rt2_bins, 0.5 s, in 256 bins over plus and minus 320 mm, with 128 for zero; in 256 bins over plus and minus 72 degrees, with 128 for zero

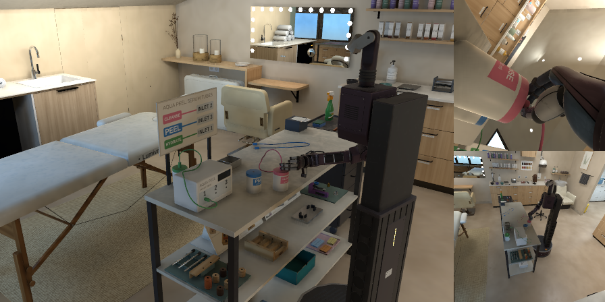R 334 160 976, 52 85 4, -83 50 23, 10, tips 7 28 104, 21 50 106, 6 50 106, -9 36 47, -18 35 43. Base. Camera -903 1425 1713, 74 -57 -35, -61 -79 0

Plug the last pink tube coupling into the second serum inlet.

0 124 121 133 128 128 128 173 130 125 128 128 132 128 128 131 128 128 127 131 128 127 130 128 128 128
